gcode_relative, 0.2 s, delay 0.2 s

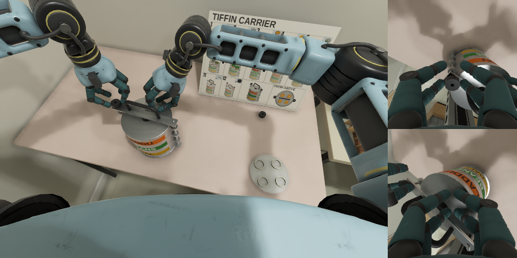R 406 112 175, -12 51 -85, 21 -83 -52, 4, tips 19 -10 131, 19 10 131, -19 10 131, -19 -10 132. L 414 232 194, 0 0 -100, 31 -95 0, 20, tips 19 20 130, 19 -16 129, -19 -21 130, -19 21 131. Base. Head 0 63. Camera 116 1 575, 45 0 -89, 0 -100 0

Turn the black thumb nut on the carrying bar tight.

T1 G91 G1 X0.0 Y0.0 Z0.0 A0.0 B0.0 C0.0 S12.3
T2 G91 G1 X-6.2 Y4.6 Z0.2 A-0.1 B0.0 C24.0 S33.1
T2 M100 (middle) 0.0 1.2 -0.9
